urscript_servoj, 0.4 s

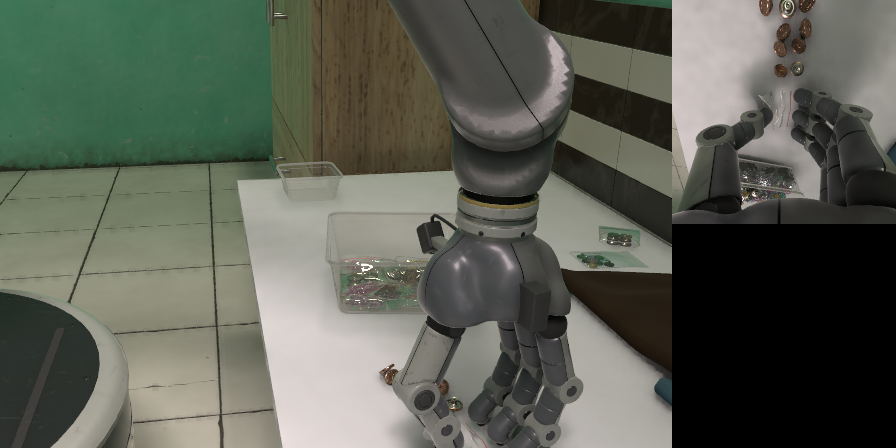R joints 28 59 6 88 -20 39 -37, 612 -236 323, 0 0 -100, 98 19 0, 25, tips 0 -27 176, 30 21 178, 0 21 178, -30 22 178. Torso joints 356. Camera 403 -731 691, 16 93 -34, 99 -17 0
servoj([0.4831, 1.0351, 0.1107, 1.5298, -0.3476, 0.6850, -0.6540])
rq_move(213)
set_thumb([0.000, -0.027, 0.176])
set_index([0.030, 0.021, 0.178])
set_middle([0.000, 0.021, 0.178])
set_ring([-0.030, 0.022, 0.178])
set_torso([0.356])

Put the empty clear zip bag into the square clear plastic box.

servoj([0.4835, 1.0386, 0.1118, 1.5294, -0.3466, 0.6812, -0.6538])
rq_move(231)
set_thumb([0.000, -0.022, 0.176])
set_index([0.030, 0.013, 0.178])
set_middle([0.000, 0.015, 0.178])
set_ring([-0.030, 0.016, 0.178])
